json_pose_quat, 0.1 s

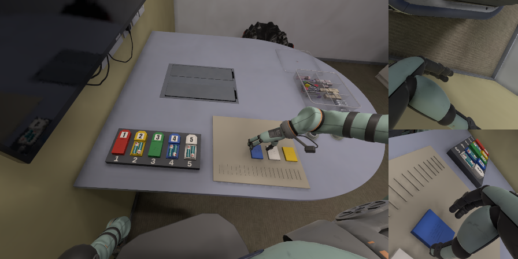R 349 -386 795, 1 3 -100, 35 94 3, 54, tips 13 6 104, 18 72 105, 3 72 105. L 109 304 469, -80 60 -5, 8 19 98, 81, tips 13 10 103, 18 -89 104, 3 -90 105. Base. Head -17 46. Camera 150 -26 1326, 54 -20 -81, -29 -96 5
{"right": {"position": [0.349, -0.386, 0.795], "rotation": [0.001, 0.180, 0.984, 0.014], "gripper": 0.054, "thumb": [0.013, 0.006, 0.104], "index": [0.018, 0.072, 0.105], "middle": [0.003, 0.072, 0.105]}, "left": {"position": [0.109, 0.304, 0.469], "rotation": [0.367, 0.255, -0.677, -0.584], "gripper": 0.081, "thumb": [0.013, 0.010, 0.103], "index": [0.018, -0.089, 0.104], "middle": [0.003, -0.090, 0.105]}, "base": [0.000, 0.000, 0.000], "head": [-0.300, 0.799]}

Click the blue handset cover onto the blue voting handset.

{"right": {"position": [0.349, -0.386, 0.785], "rotation": [0.001, 0.179, 0.984, 0.012]}, "left": {"rotation": [0.367, 0.255, -0.678, -0.584]}}
